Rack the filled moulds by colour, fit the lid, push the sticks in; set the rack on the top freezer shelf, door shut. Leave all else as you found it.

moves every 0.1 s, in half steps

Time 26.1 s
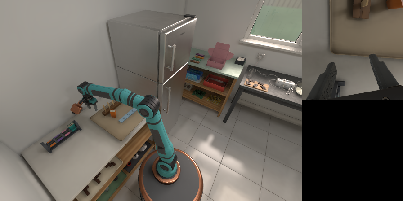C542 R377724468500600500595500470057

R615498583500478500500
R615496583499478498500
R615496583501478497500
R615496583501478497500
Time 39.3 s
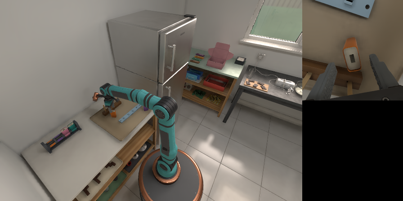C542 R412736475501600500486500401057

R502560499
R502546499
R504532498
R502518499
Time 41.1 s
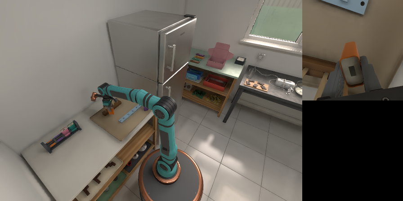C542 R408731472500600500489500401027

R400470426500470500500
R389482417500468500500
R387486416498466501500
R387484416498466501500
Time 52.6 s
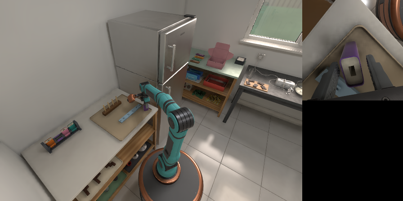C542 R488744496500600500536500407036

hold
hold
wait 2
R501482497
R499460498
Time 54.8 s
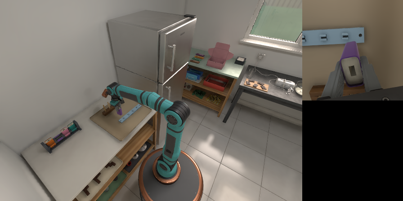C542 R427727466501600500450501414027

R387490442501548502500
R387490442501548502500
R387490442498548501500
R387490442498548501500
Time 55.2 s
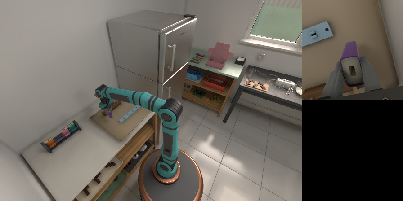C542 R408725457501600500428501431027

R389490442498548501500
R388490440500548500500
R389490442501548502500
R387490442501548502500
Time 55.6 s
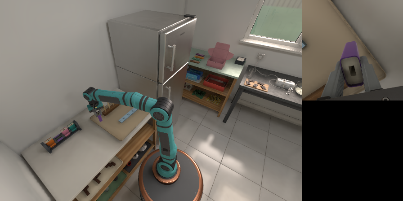C542 R390724447501600500412501453027

R388490444501548502500
R389490442498548501500
R389490442498548501500
R389490442498548501500
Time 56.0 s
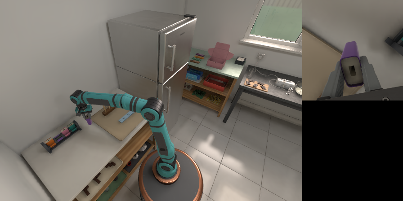C542 R371723438501600500402501480027

R388490444500548500500
R387488442500548500500
R389490442500548500500
R389488442501548502500
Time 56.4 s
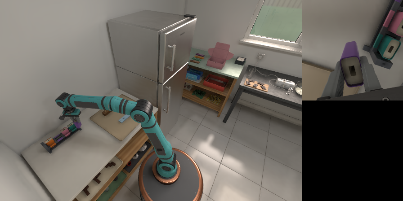C542 R352721428501600500400501508027

R390490443499548503500
R390488443498548501500
R390490443498548501500
R390490443500548500500
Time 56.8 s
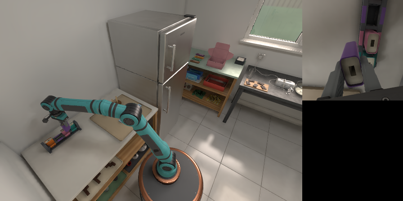C542 R333720419501600500406501535027

R395490446500546500500
R404490450500542500500
R426492460498532501500
R449494472499522503500
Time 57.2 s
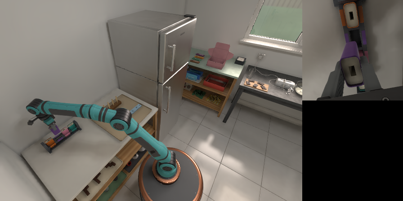C542 R317719411501600500417501555027

R476494484
hold
R499496498500502500500
hold
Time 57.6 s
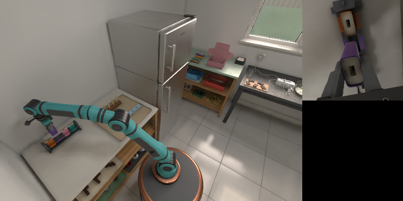C542 R315719410500600500419500558027

hold
hold
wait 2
R505494502
hold
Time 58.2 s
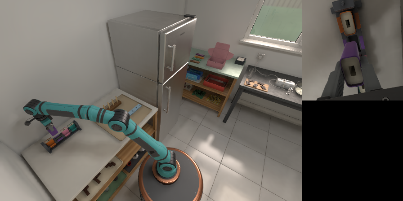C542 R315719410500600500419500558027

hold
hold
R504496498
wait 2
R501514502
R498536505498500501500
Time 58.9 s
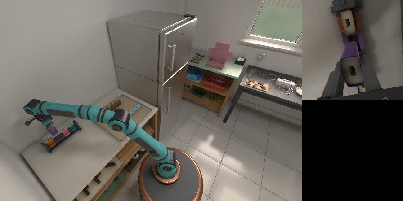C542 R315720410500600500419500558027

R498560505
R502572504
R503568501
R504562498
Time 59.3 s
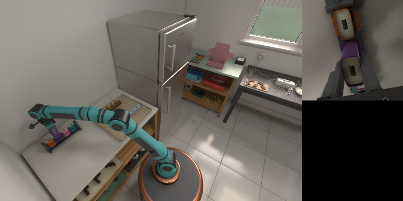C542 R315732411500600499419501558027

R502556499
R502556499
R503550501
R504542500500500500525
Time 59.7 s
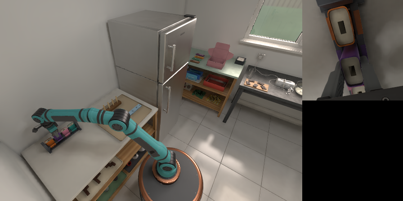C542 R315741411500600499419501558027

R504524500
R504510498
hold
hold
hold
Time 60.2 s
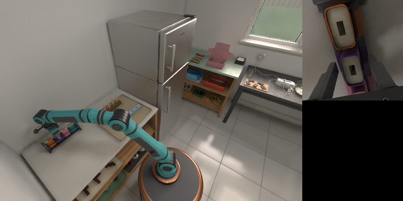C542 R315744411500600499419501558052

R502478499
R503458501
R503428501
R511412504500500500517
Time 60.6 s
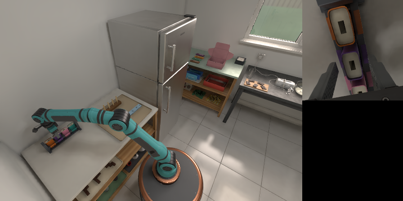C542 R315739411500600499419501558052

R542420521
R579444542
R611470558
R625488565
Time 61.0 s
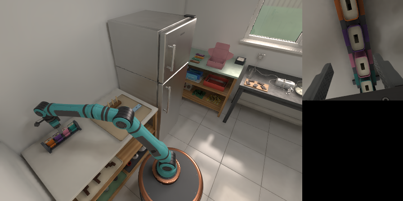C542 R324729416500600499419501558069

R628498568
R628502568
R629502570502502499500
R631504569
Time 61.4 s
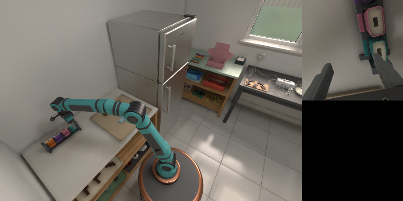C542 R345729427500600499419501559069

R630504567
R630504567
R628502568
R628502568
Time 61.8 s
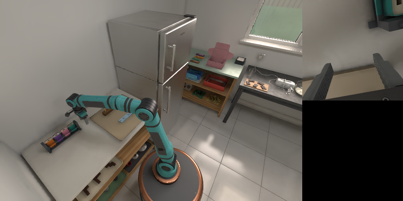C542 R366730439500600499419500559069

R629502570500502500500
R629502570
R631504569
R630504567
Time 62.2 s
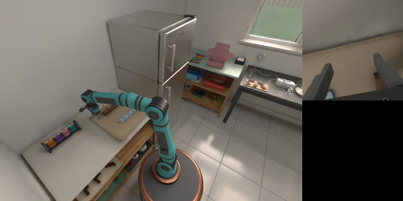C542 R387731451499600499420500560069

R630504567502502499500
R628502568
R629502570
R629502570
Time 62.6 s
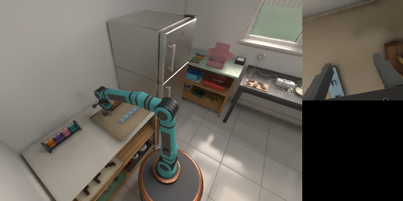C542 R408732462499600499420500560069

R629504570
R628504568
R628504568502502499500
R628506568
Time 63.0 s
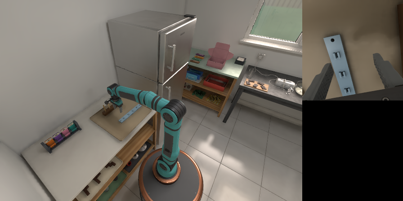C542 R429733474499600499420500561069

R622512564
R609520559
R584524546
R558520532
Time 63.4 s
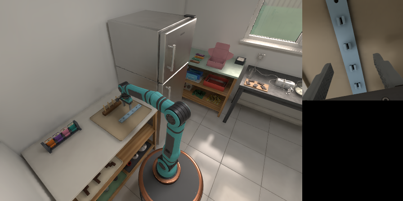C542 R448736484499600499421500561069

R531514517
hold
hold
hold
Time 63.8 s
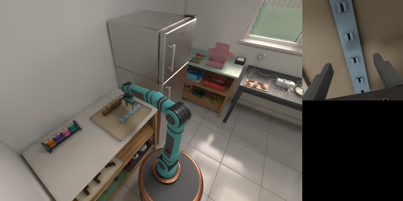C542 R452738486500600499421500561069

hold
hold
hold
R498500496
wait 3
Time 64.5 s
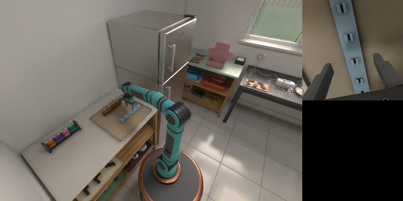C542 R451739486500600500421500561069

hold
R502512499
R501528497502502499500
R501554497
R501570497
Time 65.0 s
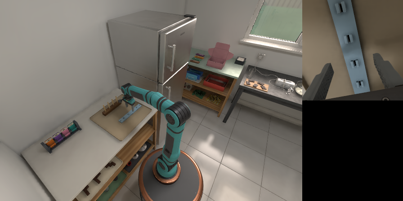C542 R451743485500600500421500562069

R501572497
R504564498
R504548498
R502536499
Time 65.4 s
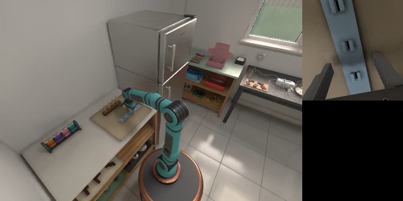C542 R451754485500600500421500562069

hold
hold
R501500497
R501498497500500500469
